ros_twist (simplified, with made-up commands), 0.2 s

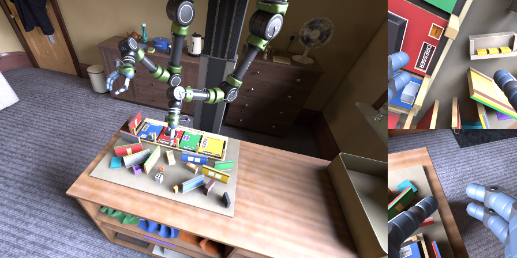R 489 -423 332, 69 -33 -64, -27 -94 20, 30, tips 0 -24 146, 12 23 147, -12 23 147. L 502 -112 130, 2 -11 -99, 93 37 -2, 91, tips 0 54 145, 12 -53 147, -12 -53 147. Base. Camera 1146 147 825, -72 -15 -68, -28 96 8

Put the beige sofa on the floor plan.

right_twist: {linear: {x: 0.000, y: 0.000, z: 0.000}, angular: {x: 0.00, y: 0.00, z: 0.00}}
right_gripper: {position: 0.030}
right_thumb: {thumb_x: 0.000, thumb_y: 0.000, thumb_z: 0.000}
right_index: {index_x: 0.000, index_y: 0.000, index_z: 0.000}
right_middle: {middle_x: 0.000, middle_y: 0.000, middle_z: 0.000}
left_twist: {linear: {x: 0.147, y: 0.060, z: -0.018}, angular: {x: -0.13, y: -0.08, z: 0.47}}
left_gripper: {position: 0.091}
left_thumb: {thumb_x: 0.000, thumb_y: 0.000, thumb_z: 0.000}
left_index: {index_x: 0.000, index_y: 0.000, index_z: 0.000}
left_middle: {middle_x: 0.000, middle_y: 0.000, middle_z: 0.000}
cmd_vel: {linear: {x: 0.000, y: 0.000}, angular: {z: 0.00}}
